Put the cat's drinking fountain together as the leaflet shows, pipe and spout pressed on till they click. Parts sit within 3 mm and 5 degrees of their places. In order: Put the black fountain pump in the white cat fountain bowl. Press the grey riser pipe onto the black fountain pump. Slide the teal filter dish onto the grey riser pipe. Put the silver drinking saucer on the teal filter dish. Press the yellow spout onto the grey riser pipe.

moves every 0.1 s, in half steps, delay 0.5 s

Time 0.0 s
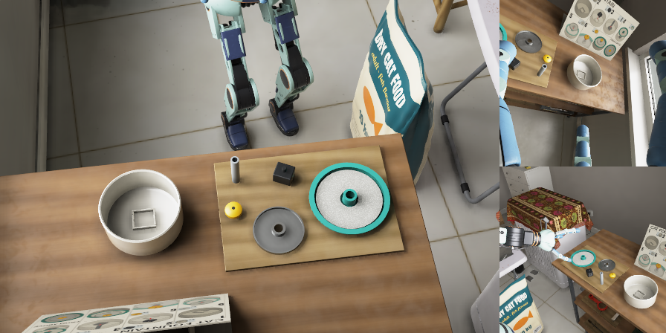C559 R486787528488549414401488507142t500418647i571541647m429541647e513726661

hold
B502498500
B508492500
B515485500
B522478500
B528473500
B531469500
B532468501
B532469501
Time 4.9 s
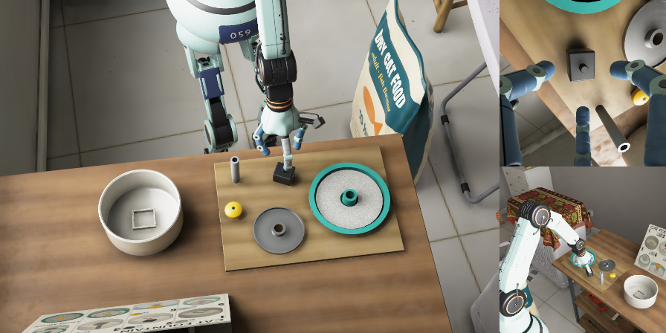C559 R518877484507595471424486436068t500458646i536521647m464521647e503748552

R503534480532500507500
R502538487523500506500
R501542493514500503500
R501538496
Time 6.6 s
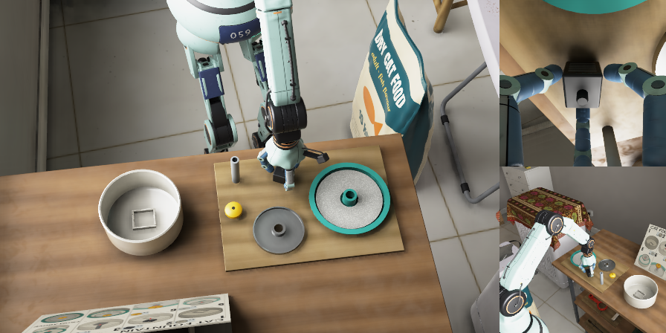C559 R519892479500600500425500434047t500469647i527516647m473516647e506766537

R500490500i488492495m511493496
R500476500
R500464500
R500458500
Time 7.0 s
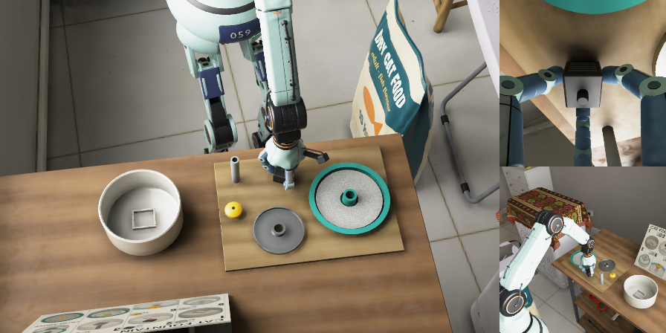C559 R519892479500600500425500434043t500470646i526515646m475515646e506766537

R500466500
R500484500
hold
hold
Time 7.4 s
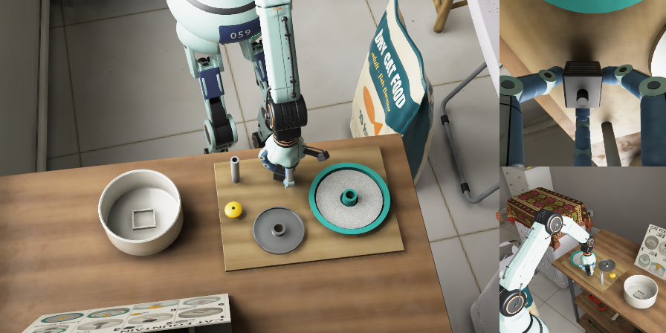C559 R519887479500600499425500434043t500470646i525515646m475515646e505763539

R492484497501498501500
R480464494500496500500
R466446488500492500500
R448434484500488500500t500510497i489491496
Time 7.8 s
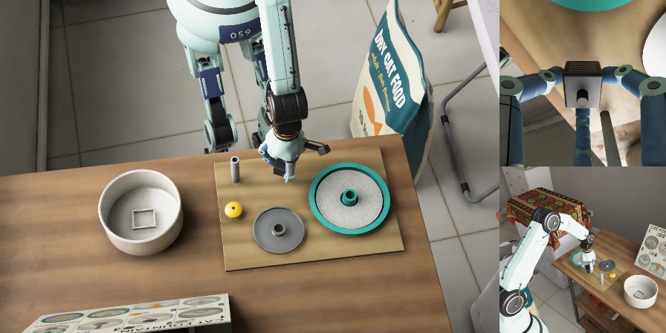C559 R519883479500600500425500434043t500470646i525515646m475515646e505761540

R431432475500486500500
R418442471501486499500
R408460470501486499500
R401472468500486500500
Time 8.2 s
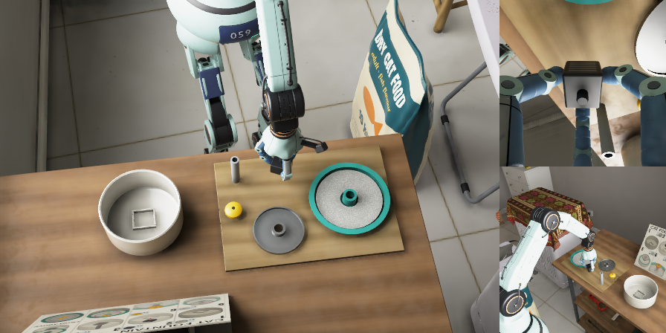C559 R515876478500600500427500432043t500470646i525515646m475514646e502757543

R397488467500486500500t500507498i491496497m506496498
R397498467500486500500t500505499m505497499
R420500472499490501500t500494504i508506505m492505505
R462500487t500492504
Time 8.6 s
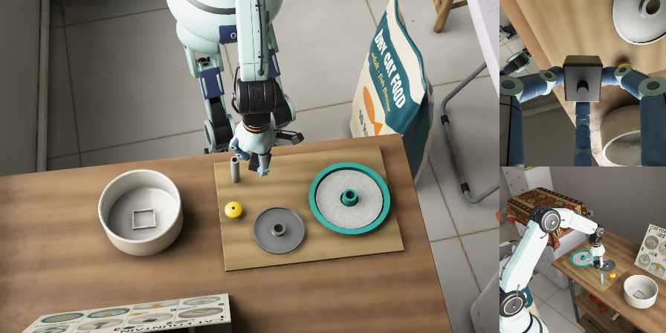C559 R497863472501600500435501424026t500477644i518510644m483510643e494754544

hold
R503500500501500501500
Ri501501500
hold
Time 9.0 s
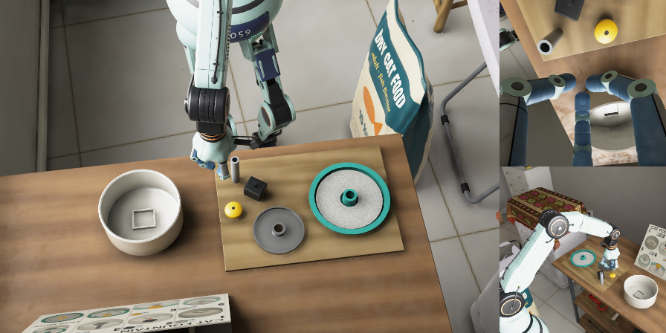C559 R476862465501600500442501418015t500482643i512507642m487507643e484758540

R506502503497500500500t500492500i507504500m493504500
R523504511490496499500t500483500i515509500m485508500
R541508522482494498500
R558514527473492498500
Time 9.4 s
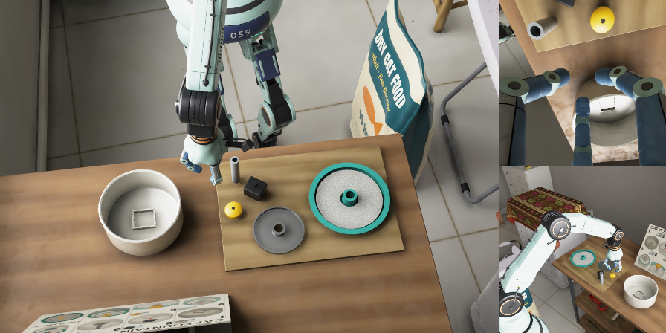C559 R475862465501600501443501418034t500475646i522512647m478513647e484759540

R570520532469490500500
R573522529467490501500
R569522525469490500500
R555520516475492500500
